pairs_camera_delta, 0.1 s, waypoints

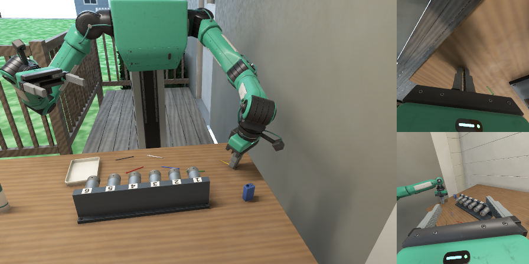R -376 -126 710, 87 31 -39, -49 38 -79, 110. L 114 100 816, -24 76 61, -66 33 -67, 4. Camera 486, 2 -88 -47

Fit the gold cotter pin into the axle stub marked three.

R: position x=+0 y=+0 z=+0 rotation rx=-0.1 ry=+0.0 rz=+0.0 | L: position x=-10 y=-48 z=-29 rotation rx=-9.5 ry=+5.7 rz=+2.9 grip=-4
